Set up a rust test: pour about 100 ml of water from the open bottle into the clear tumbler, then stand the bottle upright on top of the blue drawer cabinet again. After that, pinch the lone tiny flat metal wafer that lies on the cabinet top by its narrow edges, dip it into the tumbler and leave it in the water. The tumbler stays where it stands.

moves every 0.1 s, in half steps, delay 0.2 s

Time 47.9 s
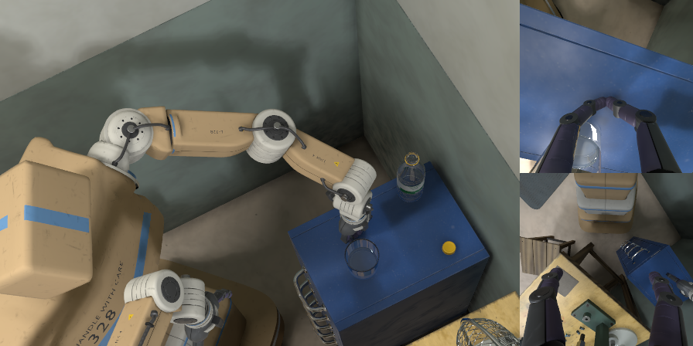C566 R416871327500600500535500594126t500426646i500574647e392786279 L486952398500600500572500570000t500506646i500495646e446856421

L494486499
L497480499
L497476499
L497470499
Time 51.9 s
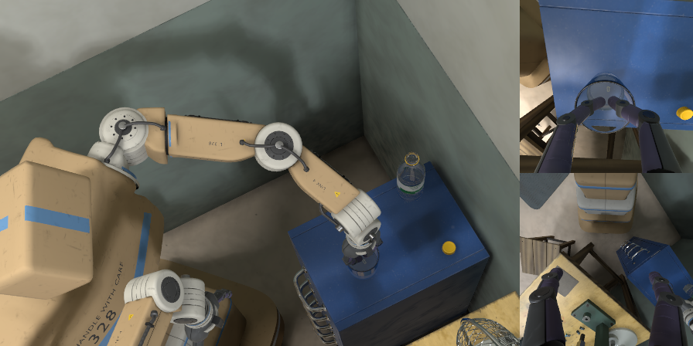C566 R416871327500600500535500594126t500426646i500574647e392786280 L489936379500600500587500550004t500511646i500491646e451841408

L496418498t500509500i500485500e508444509
L497412499i500498500e505434508
L496416500t500499501i500503501e503434505
L496432500e501442497
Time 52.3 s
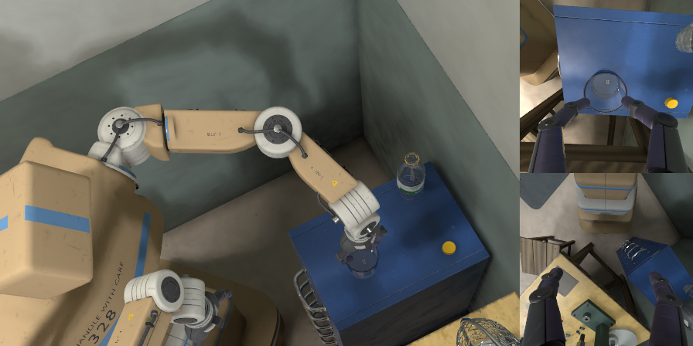C566 R416871327500600500535500594126t500426646i500574647e392786280 L489922378500600500587500550048t500531646i500467646e453833412

L496446500t500499500e501454494
L496464500e499472494
L496480500i500501500e497484492
L497488499
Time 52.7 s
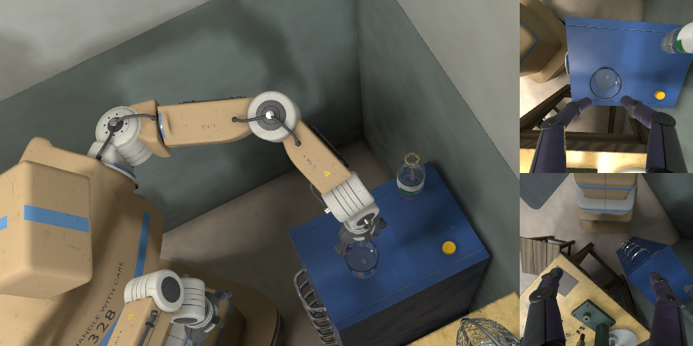C566 R416871327500600500535500594126t500426646i500574647e393786280 L489909379500600500587500550043t500530646i500470647e453820414

hold
hold
hold
hold
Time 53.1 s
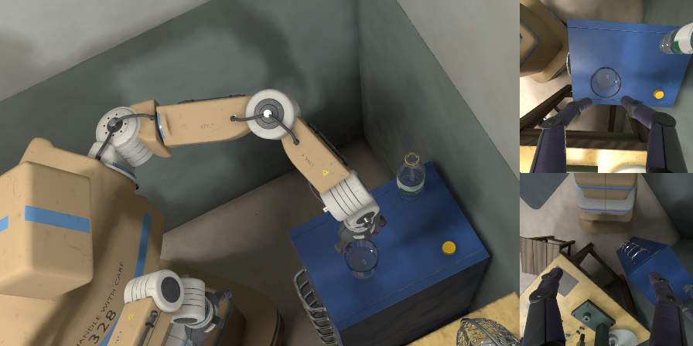C566 R416871327500600500535500594126t500426646i500574647e392786280 L489908379500600500587500550043t500530646i500471647e453818414

hold
hold
L496498498
hold
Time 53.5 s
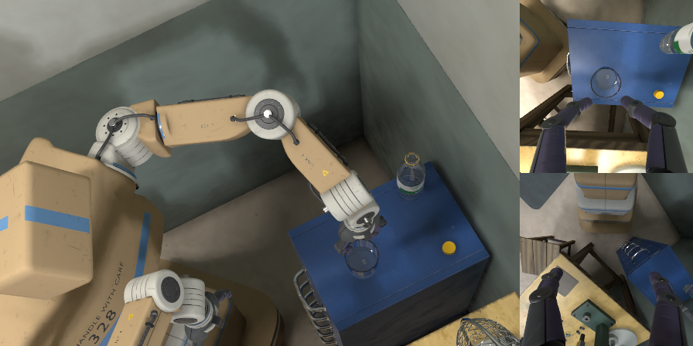C566 R416871327500600500535500594126t500426646i500574647e392786280 L489908379500600500587500550043t500530646i500471647e453818414

L497498499
hold
hold
hold
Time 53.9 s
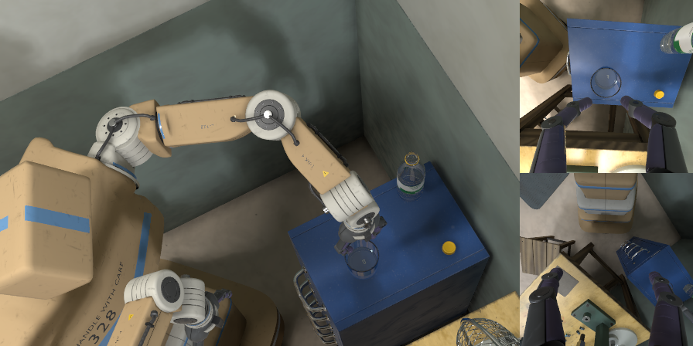C566 R416871327500600500535500594126t500426646i500574647e392786280 L489908379500600500587500550043t500530646i500471647e453818414

hold
hold
hold
hold
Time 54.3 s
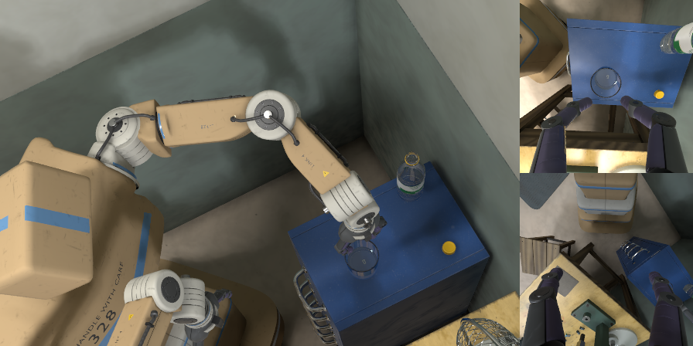C566 R416871327500600500535500594126t500426646i500574647e392786280 L489908379500600500587500550043t500530646i500471647e453818414

hold
hold
hold
hold
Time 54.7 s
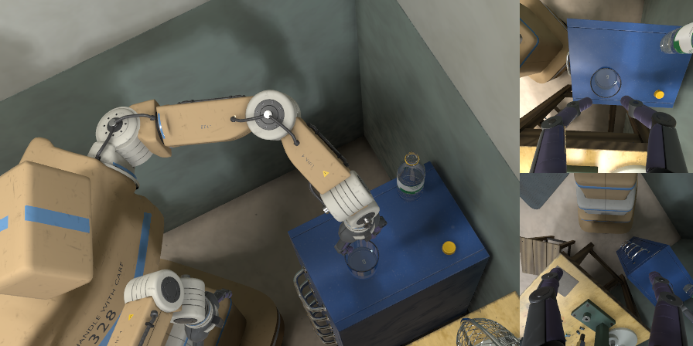C566 R416871327500600500535500594126t500426646i500574647e392786280 L489908379500600500587500550043t500530646i500471647e453818414

hold
hold
hold
hold
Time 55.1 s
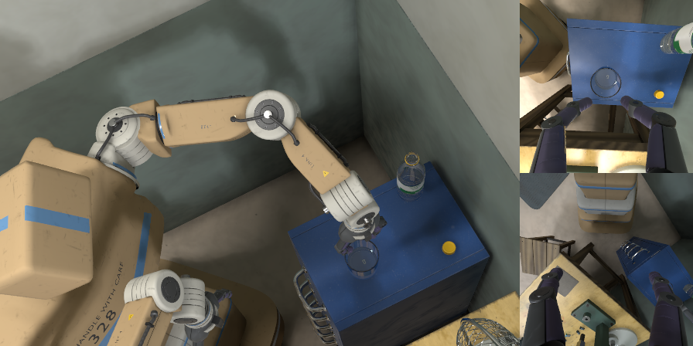C566 R416871327500600500535500594126t500426646i500574647e392786280 L489908379500600500587500550043t500530646i500471647e453818414

done
